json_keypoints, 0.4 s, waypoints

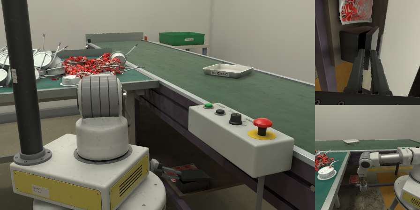R 560 -13 75, 66 -64 -40, 27 -29 92, 12. Camera -644 -438 769, 88 38 -29, 39 -92 0
{"arm": {"points": [481.0, 63.3, 122.0, 556.0, -8.7, 60.0, 564.4, -18.0, 89.1]}}

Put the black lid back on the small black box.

{"arm": {"points": [477.9, 67.6, 108.7, 553.8, -7.8, 52.4, 561.3, -15.0, 79.6]}}
